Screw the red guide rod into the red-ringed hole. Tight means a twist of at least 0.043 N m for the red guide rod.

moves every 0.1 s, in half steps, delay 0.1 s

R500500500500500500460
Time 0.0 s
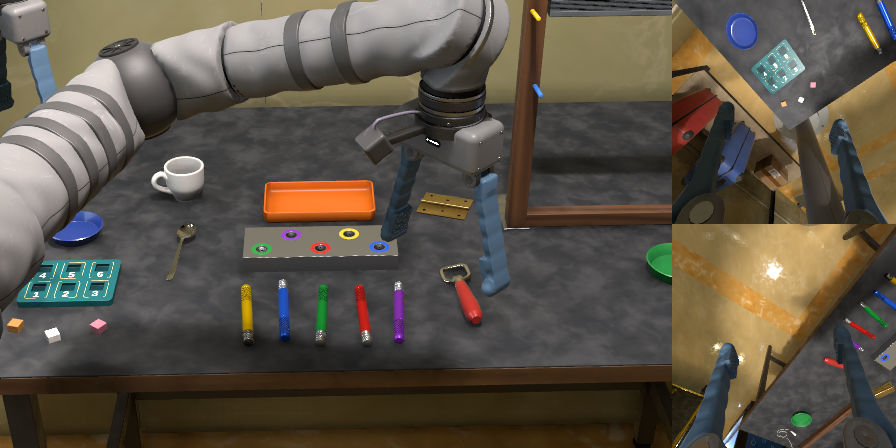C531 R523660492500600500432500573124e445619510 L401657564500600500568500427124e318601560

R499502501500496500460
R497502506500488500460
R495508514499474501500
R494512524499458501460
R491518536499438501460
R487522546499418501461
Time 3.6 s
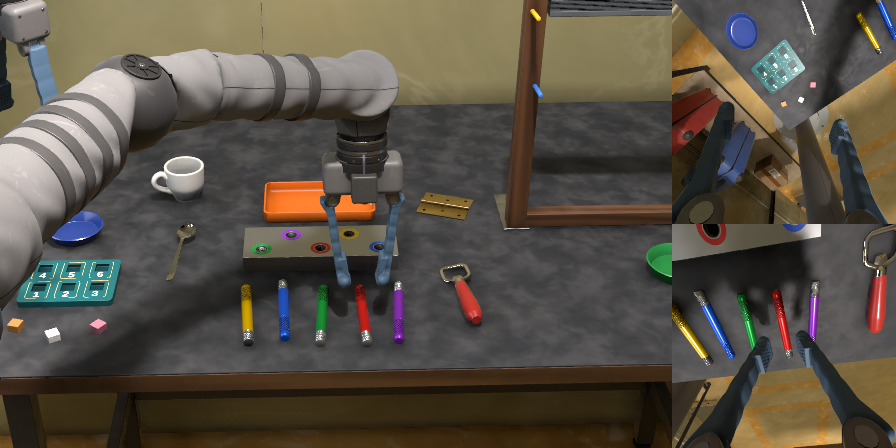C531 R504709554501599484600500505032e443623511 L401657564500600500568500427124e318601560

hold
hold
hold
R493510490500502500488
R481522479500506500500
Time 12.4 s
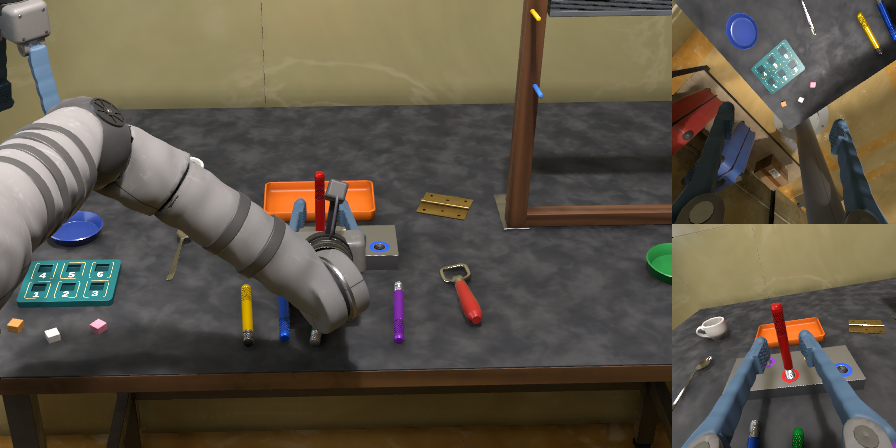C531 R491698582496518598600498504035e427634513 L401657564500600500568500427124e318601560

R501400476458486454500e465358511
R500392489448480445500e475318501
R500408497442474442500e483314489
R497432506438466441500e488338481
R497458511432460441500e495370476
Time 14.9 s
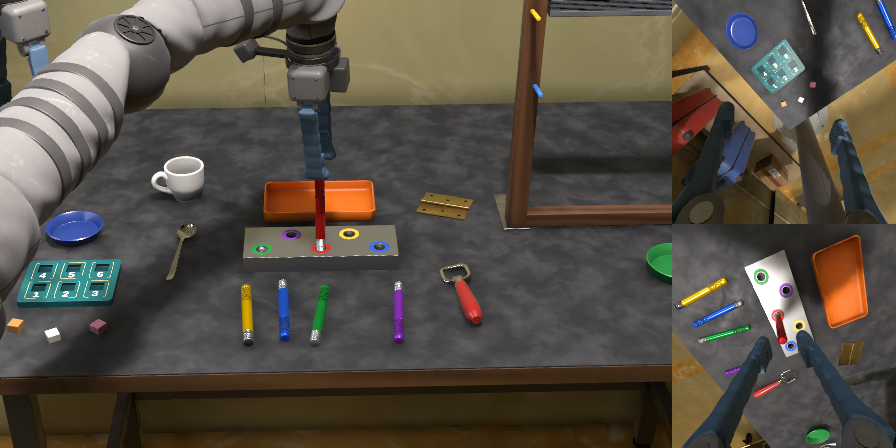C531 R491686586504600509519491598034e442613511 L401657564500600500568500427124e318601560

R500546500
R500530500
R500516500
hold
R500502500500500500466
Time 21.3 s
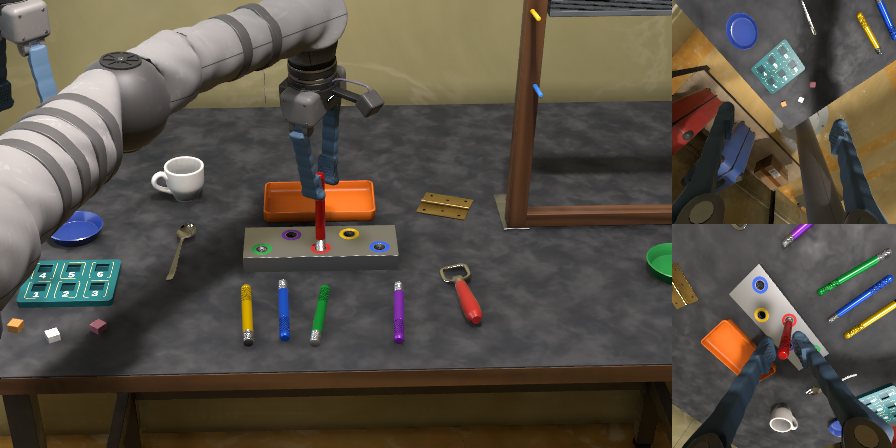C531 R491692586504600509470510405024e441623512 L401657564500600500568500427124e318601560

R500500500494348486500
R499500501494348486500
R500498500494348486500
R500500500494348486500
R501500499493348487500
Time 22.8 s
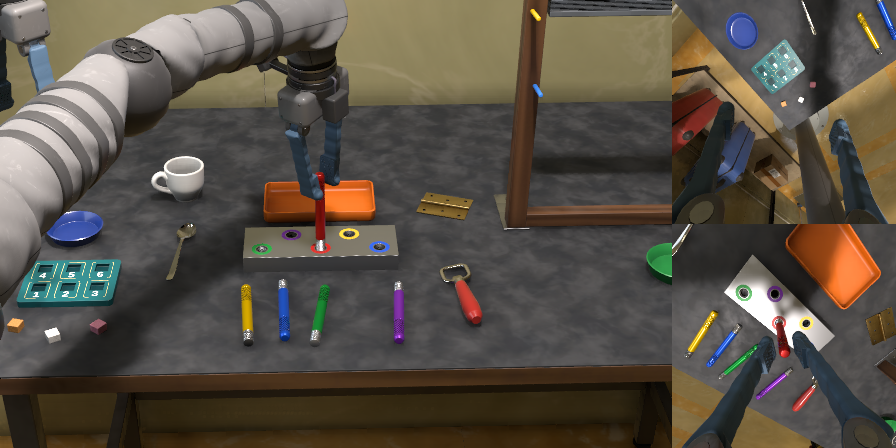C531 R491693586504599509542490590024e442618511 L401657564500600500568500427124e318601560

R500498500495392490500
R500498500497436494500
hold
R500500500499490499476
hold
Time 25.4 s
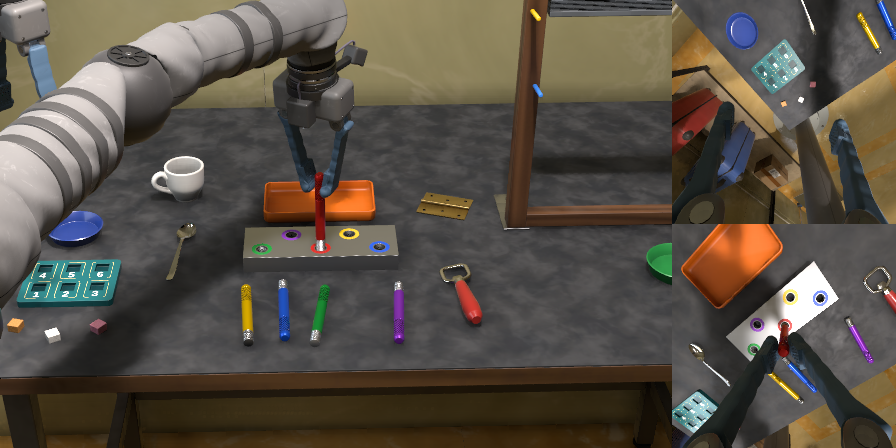C531 R490693586504600509576503435012e442622511 L401657564500600500568500427124e318601560

R503504500507654513500
R503504500507656513500
R503504500507656513500
R503504500506656514500e501502499
R501504499506656514500
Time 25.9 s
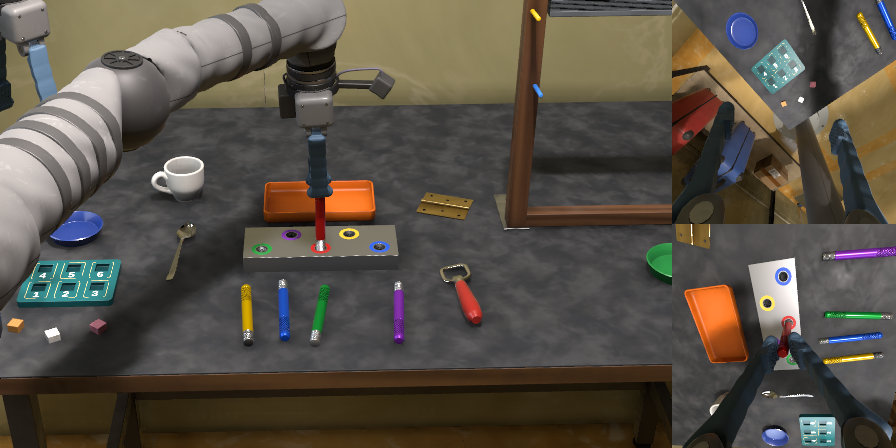C531 R490693586504600509485509402012e441623512 L401657564500600500568500427124e318601560

R501504499506656514500
R501504499506656514500
R501504499506656514500
R501504499506656514500
R501502499506654514500
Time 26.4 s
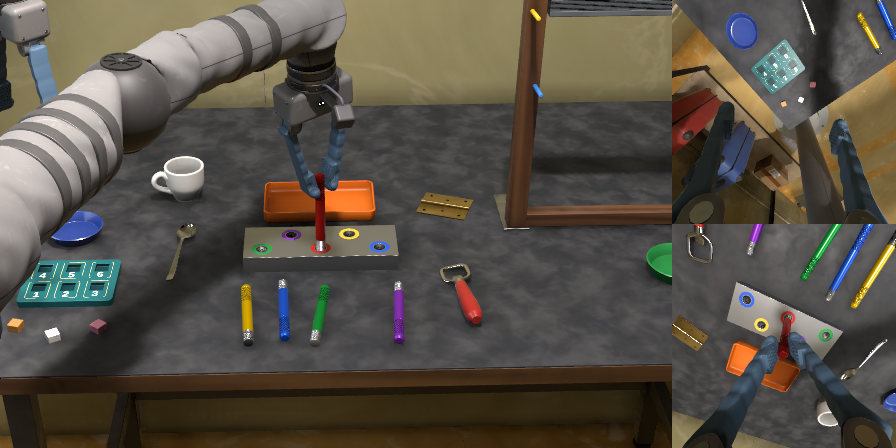C531 R490693587504600509408507462012e441624512 L401657564500600500568500427124e318601560

R501502499506654514500
R501502499506654514500
R501502499506656514500
R501502499506648514500
R501502499505610510500
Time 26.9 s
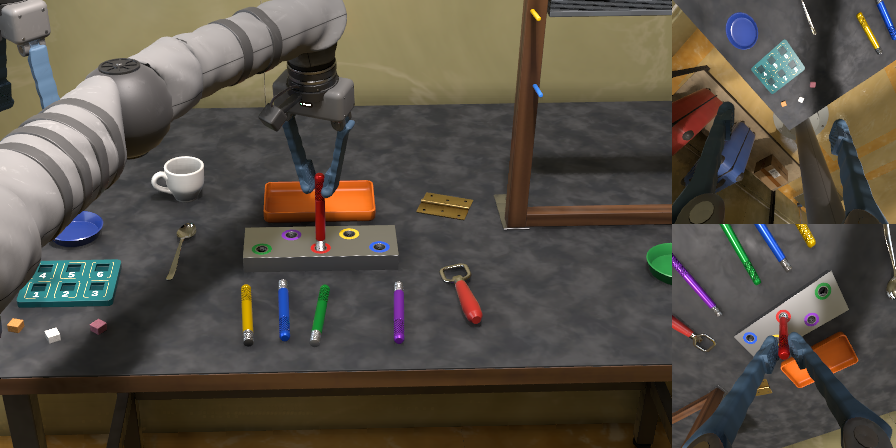C531 R491693586504600509419498558012e442625511 L401657564500600500568500427124e318601560

hold
hold
R500500500501510501500
hold
hold
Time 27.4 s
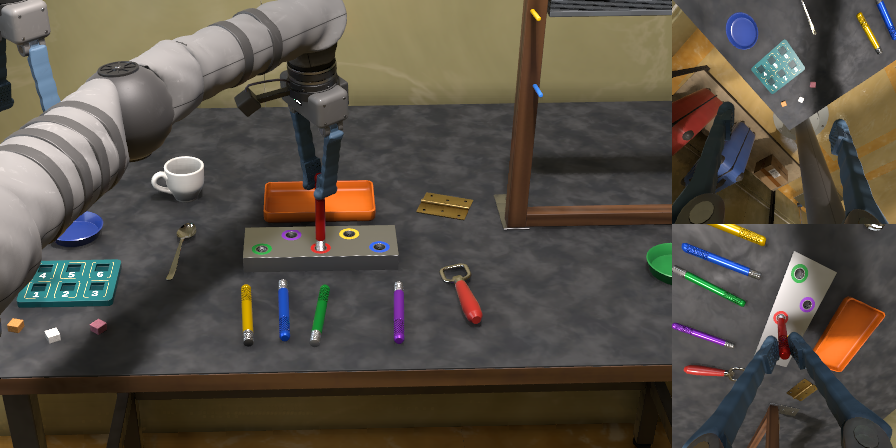C531 R491693586504600509447495584012e441625511 L401657564500600500568500427124e318601560

hold
R500500500500500500511
hold
hold
hold
hold
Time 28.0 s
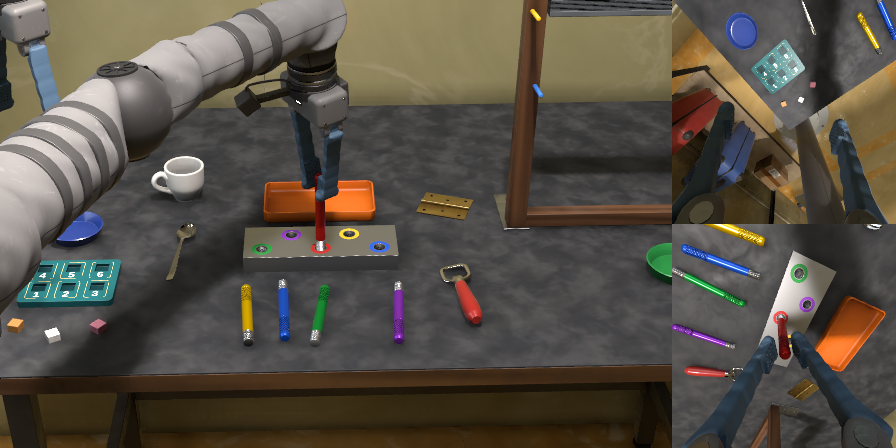C531 R491693586504600509447495585023e441625511 L401657564500600500568500427124e318601560

R500500500
R500500500500496500500
R500500500499484499500
R500500500498464496500
R500500500497432494500
R500500500497402492500
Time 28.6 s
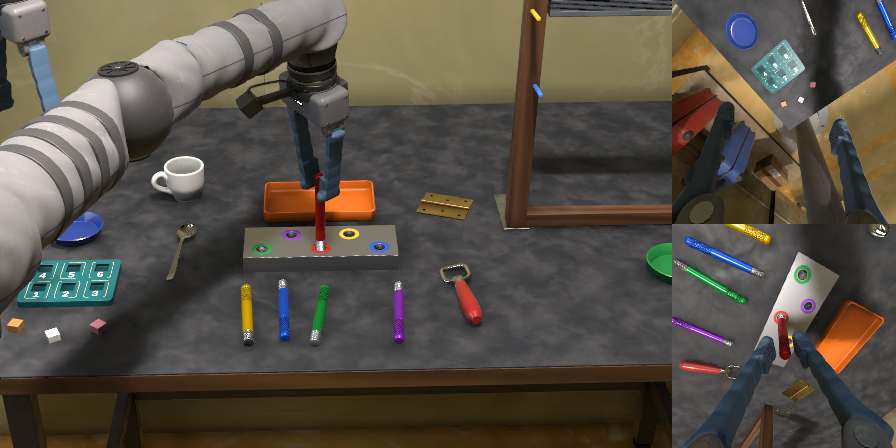C531 R491693586504600509430497571024e441625511 L401657564500600500568500427124e318601560

R500500500495380490500
R500500500494370489500
R500500500494366489500e501488501
R500500500494366489500
R500500500494366489500
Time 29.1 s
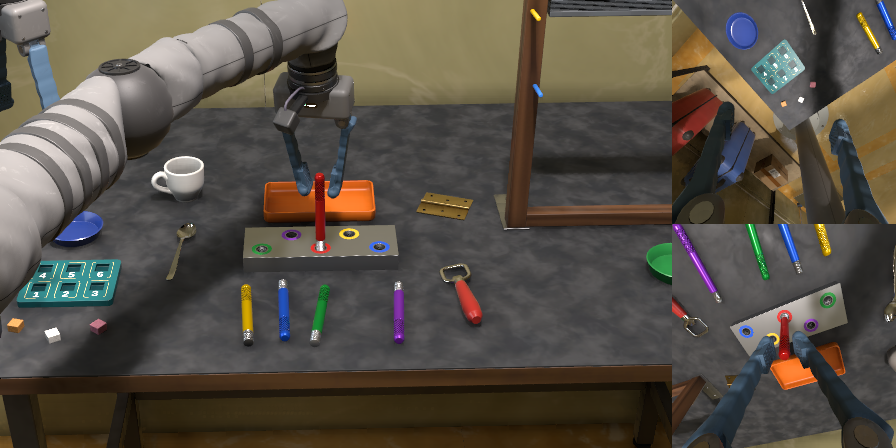C531 R491693586504600509400503503024e442624511 L401657564500600500568500427124e318601560

R500500500495364487500
R500500500495364487500
R500500500495364487500
R499500499494366489500
R500500500494366489500
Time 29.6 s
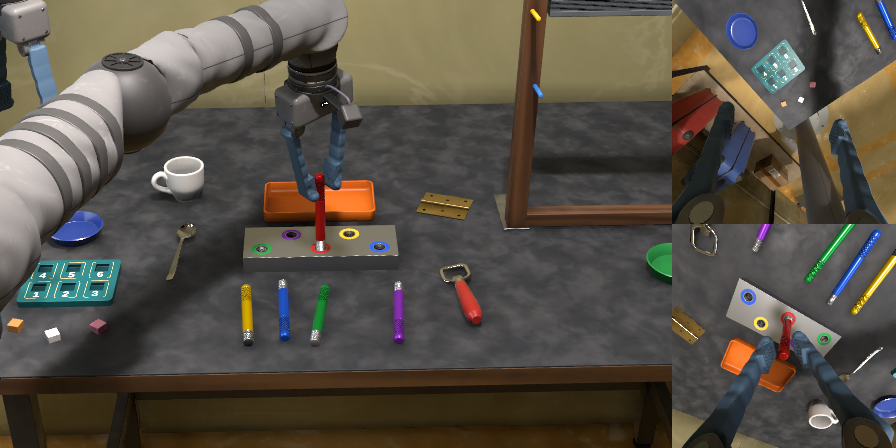C531 R491693586504600509435509424024e441623511 L401657564500600500568500427124e318601560

R501500499494366486500
R500500500495370487500
R500500500497404492500
R500500500497442494500
hold
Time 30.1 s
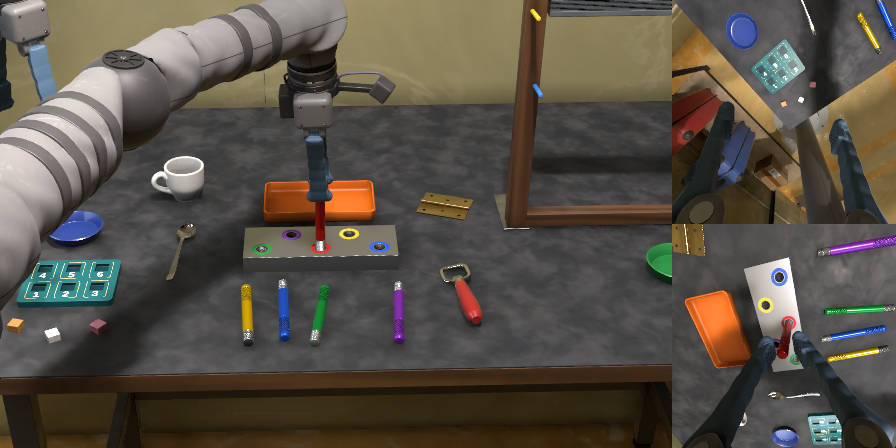C531 R491693586504600509504509400024e441622511 L401657564500600500568500427124e318601560

R500500500499492499476
R500500500500498500500
R500500500
hold
hold
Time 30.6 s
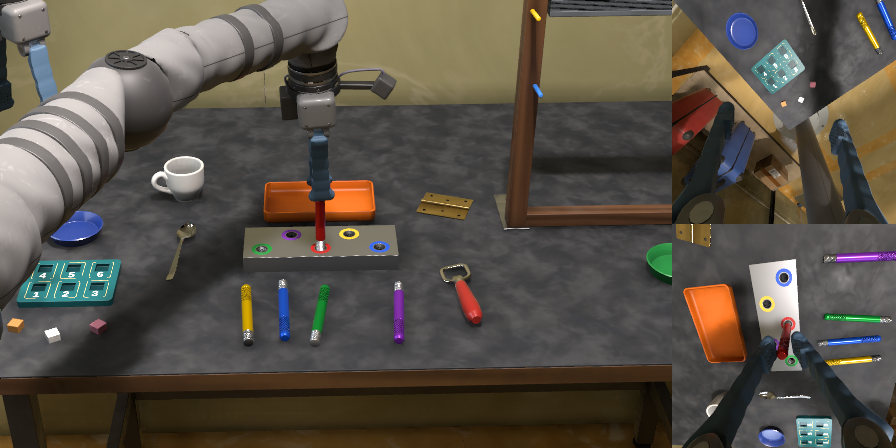C531 R491693586504600509508508401013e442622511 L401657564500600500568500427124e318601560

hold
R499500499500504500500
R499502499501516501500
R499506499502536504500
R499506499503568506500
R499506499503596508500
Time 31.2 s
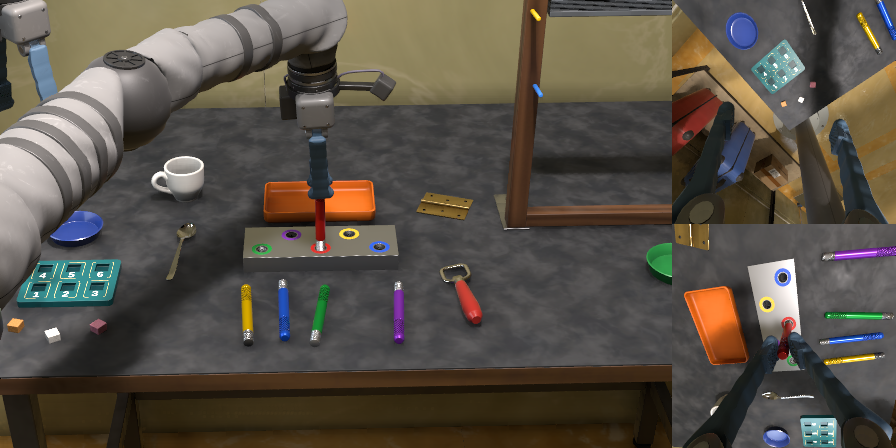C531 R491693586504600509494509401012e441623512 L401657564500600500568500427124e318601560

R500506500505614510500
R500506500505624513500
R500506500506628511500
R500506500506630511500
R500506500506630511500
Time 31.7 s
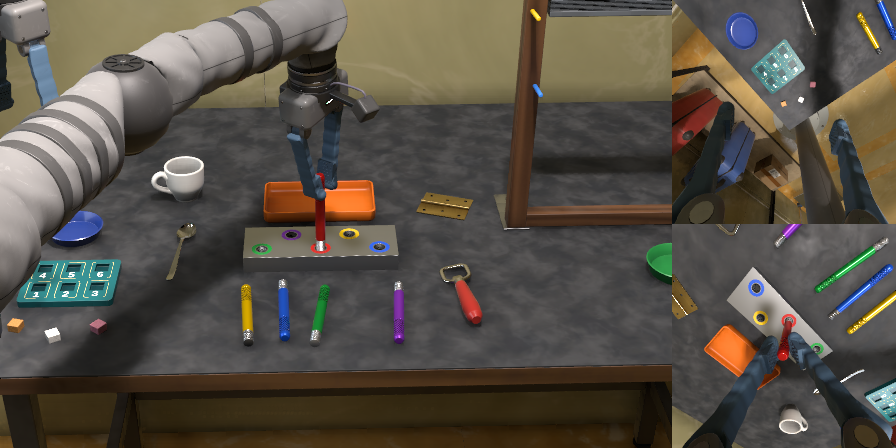C531 R491694586504600509431509428012e441624511 L401657564500600500568500427124e318601560

R500506500505630513500
R500504500505630513500
R500504500506624511500
R500504500504594507500
hold
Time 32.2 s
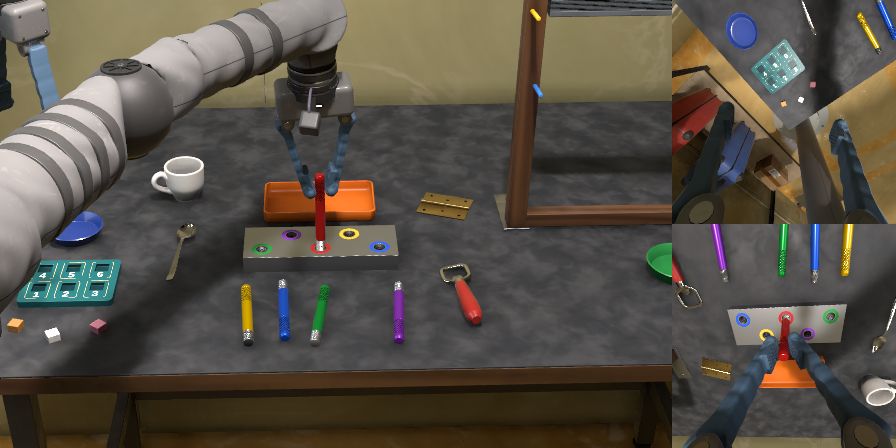C531 R491694586504600509400503509013e441625512 L401657564500600500568500427124e318601560

R500504500500526503500
hold
hold
hold
hold
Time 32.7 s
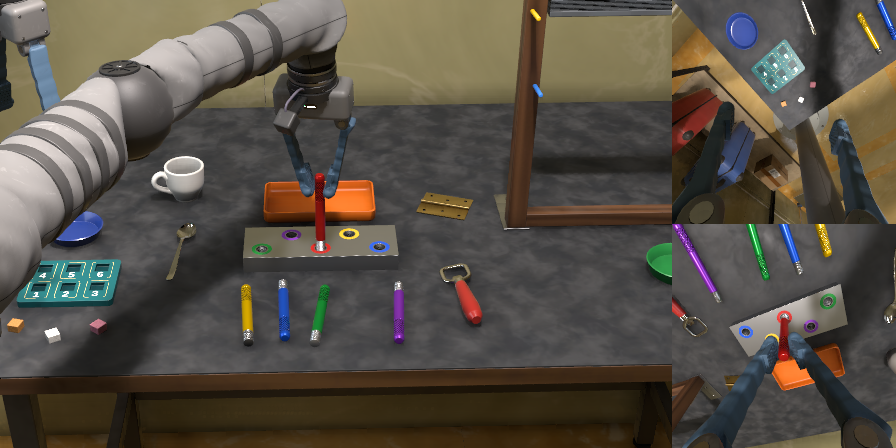C531 R490694586504600509402502520012e442625511 L401657564500600500568500427124e318601560

R500504500503532503500
R500504500503562506500
R500504500504590507500
R500504500503596508500
R501502499503574506500
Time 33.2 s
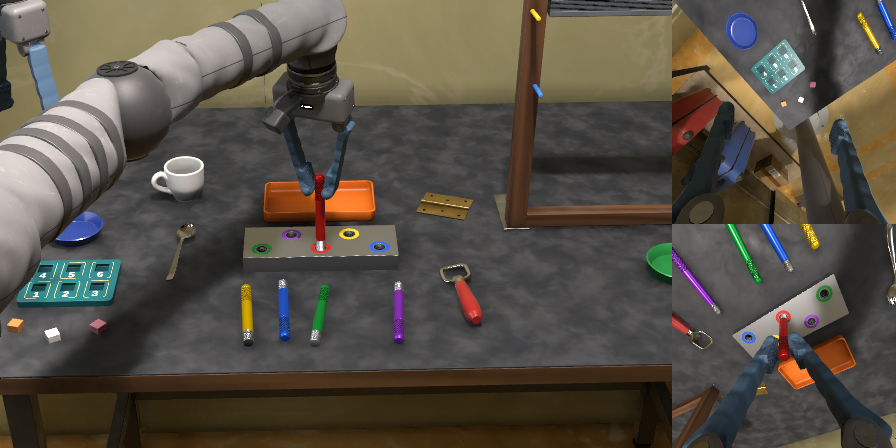C531 R490694586504600509412499548013e441626511 L401657564500600500568500427124e318601560

hold
hold
R500502500
hold
hold
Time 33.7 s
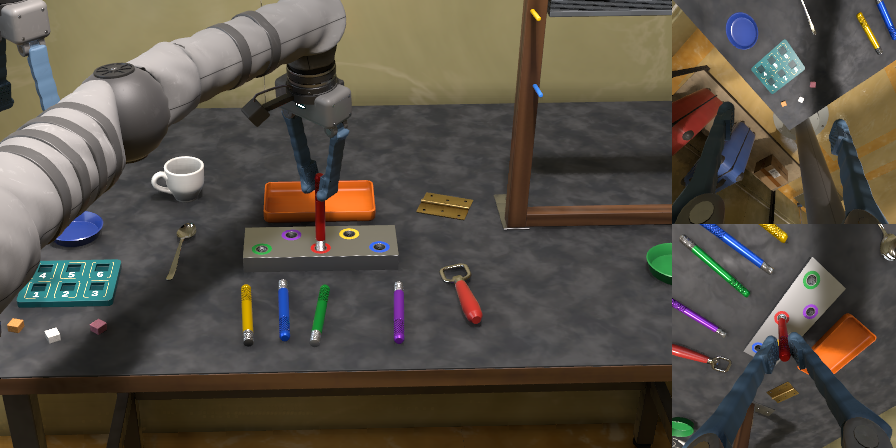C531 R490694586504600509427497568012e441626512 L401657564500600500568500427124e318601560

R500502500500502500531
hold
hold
hold
hold
hold
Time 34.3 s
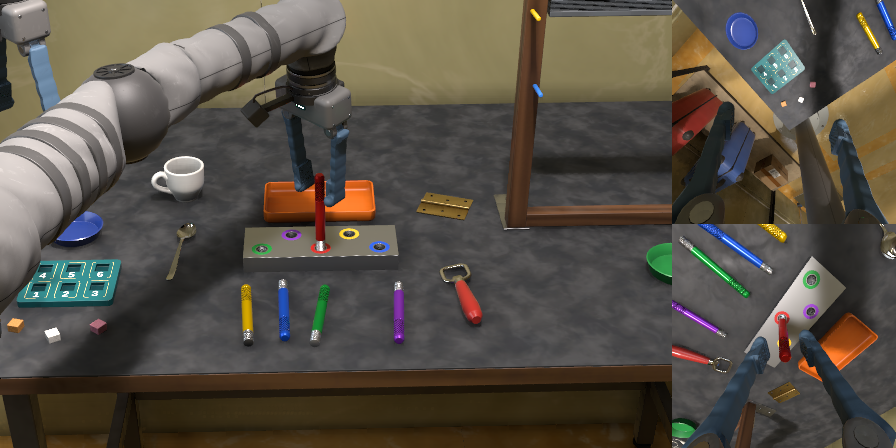C531 R490694586504600509428497569043e441626512 L401657564500600500568500427124e318601560

R500498500e507490498
R500488500e506486500
R500474500
R500446500
R500422497
R498404496
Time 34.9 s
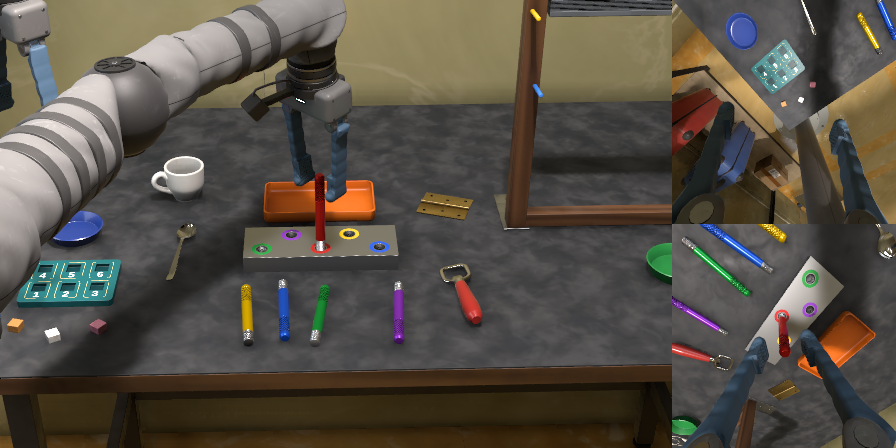C531 R491690586504599509428497569044e440622512 L401657564500600500568500427124e318601560

R498398493
R497414494499500501500
R496434496
R500460497
hold
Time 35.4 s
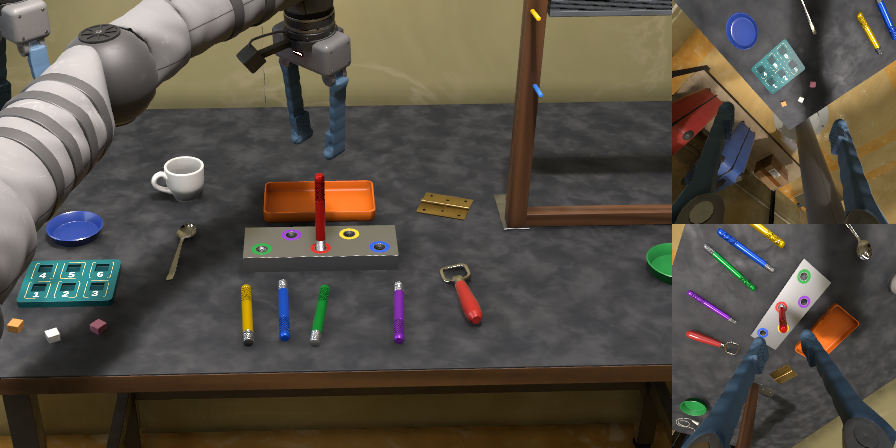C531 R490673585504600509428497569044e439614512 L401657564500600500568500427124e318601560

R500492500
hold
hold
hold
hold
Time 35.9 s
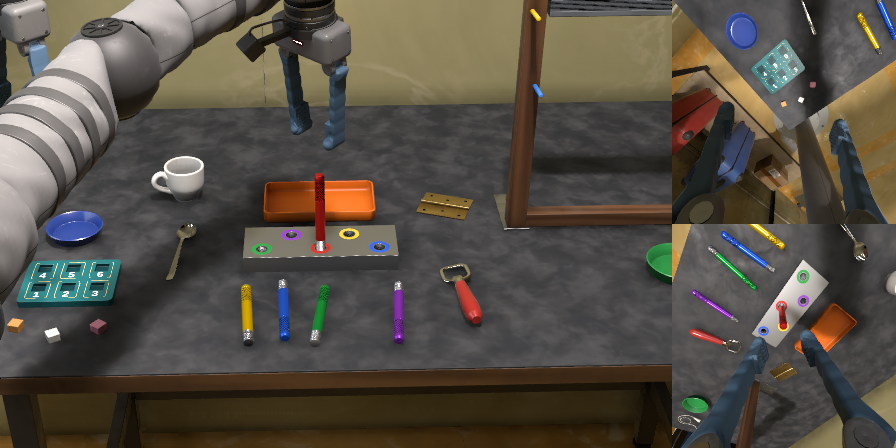C531 R490672585504600509428497569044e439614512 L401657564500600500568500427124e318601560

hold
hold
hold
hold
hold
